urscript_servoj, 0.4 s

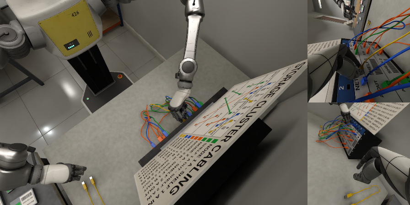R joints 70 89 -82 111 121 -23 -30, 621 -348 192, 13 21 -97, 66 71 25, 8, tips 16 34 134, 17 68 135, 7 47 80, -11 43 71. L joints 86 62 -106 96 0 3 43, 749 137 223, 68 -7 -73, 0 100 -9, 0, tips 17 -38 134, 17 -62 136, 7 -48 68, -12 -47 60. Torso joints 695. Base. Camera 829 -98 941, -29 24 -93, 65 76 -1
servoj([1.2169, 1.5538, -1.4237, 1.9428, 2.1141, -0.4026, -0.5266]) # right
rq_move(236) # right
set_thumb([0.016, 0.034, 0.134]) # right
set_index([0.017, 0.068, 0.135]) # right
set_middle([0.007, 0.047, 0.080]) # right
set_ring([-0.011, 0.043, 0.071]) # right
servoj([1.5032, 1.0787, -1.8471, 1.6698, -0.0060, 0.0458, 0.7513]) # left
rq_move(254) # left
set_thumb([0.017, -0.038, 0.134]) # left
set_index([0.017, -0.062, 0.136]) # left
set_middle([0.007, -0.048, 0.068]) # left
set_ring([-0.012, -0.047, 0.060]) # left
set_torso([0.695])
set_base([0.000, 0.000, 0.0000])

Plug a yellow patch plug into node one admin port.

rq_move(235) # right
set_index([0.017, 0.069, 0.136]) # right
set_middle([0.007, 0.048, 0.080]) # right
set_ring([-0.011, 0.044, 0.070]) # right
servoj([1.5030, 1.0799, -1.8469, 1.6719, -0.0059, 0.0432, 0.7523]) # left
rq_move(248) # left
set_thumb([0.016, -0.036, 0.134]) # left
set_index([0.017, -0.063, 0.136]) # left
set_middle([0.007, -0.049, 0.067]) # left
set_base([0.000, 0.000, 0.0003])
